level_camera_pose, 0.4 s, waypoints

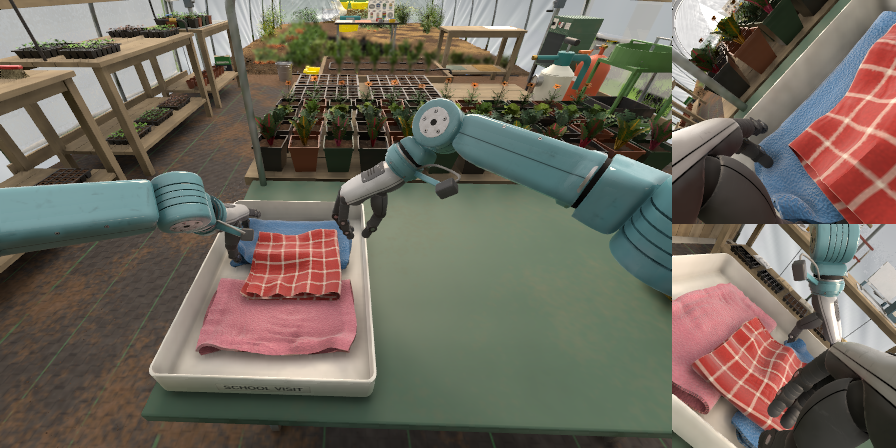R 41 351 397, -4 100 0, -100 -4 4, 13, tips 15 33 124, 21 61 126, 4 61 125. L -197 423 426, -4 100 2, -7 2 -100, 89, tips 14 -21 124, 26 -139 103, 4 -110 125. Base. Head 0 40. Camera 449, 0 64 77, 100 0 0
R510588349496600500400496504013t500500500i500500500m500500500 L451606357496600502493502400089t500500500i500500500m500500500 B500500500 E500500

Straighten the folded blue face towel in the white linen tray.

Rt500501500 L451605357496600495494495400091t500502500m500498500
